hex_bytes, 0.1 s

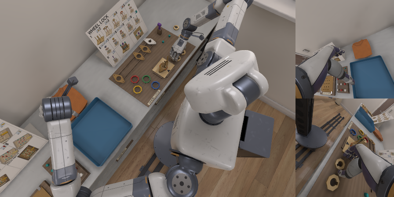R 188 994 673, 0 100 0, -60 0 -80, 53, tips 15 12 125, 21 81 125, 4 81 126, -13 82 122, -27 84 109. L -371 637 180, 0 100 0, 94 0 -35, 96, tips 15 12 123, 21 -106 124, 4 -106 125, -13 -107 122, -28 -104 102. Base. Camera 1880, -3 94 33, 100 3 0

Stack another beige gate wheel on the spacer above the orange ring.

80180484280080080070D800800800800800800800800800800800800800800800800800800800800800000800800800800800800800800800800800800800800800800800800
